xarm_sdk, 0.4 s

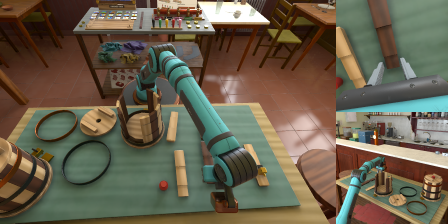R 757 600 37, -16 -6 -98, -32 95 0, 46. Base. Camera 1002 485 661, -62 -18 -76, -32 95 3
arm.set_servo_cartesian([756.7, 600.1, 36.7, -180.0, -10.0, -161.5])
arm.set_gripper_position(354)
base.move(0.0, 0.0, 0.0)

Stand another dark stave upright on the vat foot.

arm.set_servo_cartesian([757.1, 599.8, 28.8, -180.0, -9.9, -161.5])
base.move(0.0, 0.1, 0.0)
